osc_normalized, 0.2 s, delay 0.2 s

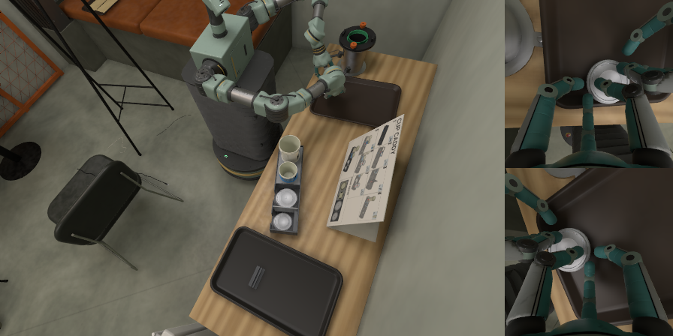R 550 88 47, -7 49 -87, 57 -70 -43, 20, tips 0 -18 146, 16 9 146, -15 10 147. L 500 154 50, 39 -14 -91, 52 -78 35, 21, tips 0 18 147, 15 -9 147, -16 -11 148. Base. Camera 728 -871 1130, -31 35 -89, 90 42 -15

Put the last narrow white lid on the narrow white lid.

[-0.051, -0.051, -0.009, -0.033, 0.077, -0.132, 0.74, 0.000, 0.000, 0.000, 0.000, 0.000, 0.000, 0.000, -0.007, -0.003, -0.013, -0.027, -0.003, -0.025, 0.078, -0.137, 0.74, 0.000, 0.000, 0.000, 0.000, 0.000, 0.000, 0.000, 0.008, -0.006, 0.000, 0.000, 0.000]
